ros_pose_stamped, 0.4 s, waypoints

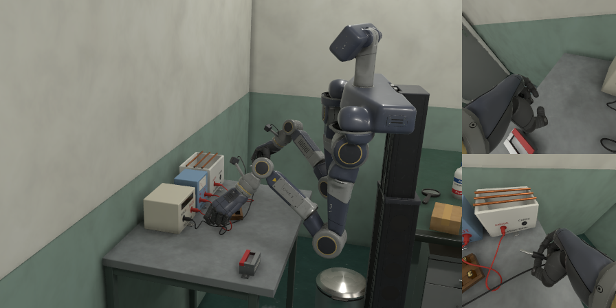R 381 -418 114, 29 35 -89, 64 -77 -10, 3, tips 18 34 106, 19 58 108, 6 45 63, -10 42 56, -22 41 51. L 472 158 133, 24 -24 -94, -70 -71 0, 12, tips 17 -28 106, 17 -67 108, 7 -43 74, -10 -40 66, -22 -39 59. Base. Camera 269 1621 874, 10 -94 -32, -99 -12 2
right_pose: {position: {x: 0.3806, y: -0.4176, z: 0.1138}, orientation: {x: -0.918, y: -0.319, z: -0.199, w: 0.124}}
right_gripper: {position: 0.0027}
right_thumb: {thumb_x: 0.0181, thumb_y: 0.0336, thumb_z: 0.1062}
right_index: {index_x: 0.0189, index_y: 0.0578, index_z: 0.1080}
right_middle: {middle_x: 0.0062, middle_y: 0.0449, middle_z: 0.0632}
right_ring: {ring_x: -0.0105, ring_y: 0.0422, ring_z: 0.0563}
right_little: {little_x: -0.0217, little_y: 0.0413, little_z: 0.0514}
left_pose: {position: {x: 0.4716, y: 0.1577, z: 0.1329}, orientation: {x: 0.911, y: -0.375, z: 0.160, w: 0.067}}
left_gripper: {position: 0.0123}
left_thumb: {thumb_x: 0.0173, thumb_y: -0.0278, thumb_z: 0.1063}
left_index: {index_x: 0.0174, index_y: -0.0668, index_z: 0.1079}
left_middle: {middle_x: 0.0065, middle_y: -0.0434, middle_z: 0.0737}
left_ring: {ring_x: -0.0096, ring_y: -0.0404, ring_z: 0.0662}
left_little: {little_x: -0.0215, little_y: -0.0387, little_z: 0.0595}
base: {forward: 0.0000, left: 0.0000, turn_left: 0.000}

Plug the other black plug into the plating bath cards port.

right_pose: {position: {x: 0.4168, y: -0.4353, z: 0.1062}, orientation: {x: -0.968, y: -0.111, z: -0.202, w: 0.096}}
right_gripper: {position: 0.0000}
right_thumb: {thumb_x: 0.0189, thumb_y: 0.0368, thumb_z: 0.1051}
right_index: {index_x: 0.0194, index_y: 0.0529, index_z: 0.1052}
right_middle: {middle_x: 0.0062, middle_y: 0.0446, middle_z: 0.0638}
right_ring: {ring_x: -0.0107, ring_y: 0.0425, ring_z: 0.0559}
right_little: {little_x: -0.0211, little_y: 0.0405, little_z: 0.0522}
left_pose: {position: {x: 0.4713, y: 0.1577, z: 0.1330}, orientation: {x: 0.911, y: -0.375, z: 0.160, w: 0.067}}
left_gripper: {position: 0.0122}
left_thumb: {thumb_x: 0.0170, thumb_y: -0.0271, thumb_z: 0.1061}
left_index: {index_x: 0.0170, index_y: -0.0667, index_z: 0.1082}
left_middle: {middle_x: 0.0065, middle_y: -0.0434, middle_z: 0.0738}
left_ring: {ring_x: -0.0096, ring_y: -0.0404, ring_z: 0.0659}
left_little: {little_x: -0.0211, little_y: -0.0388, little_z: 0.0589}
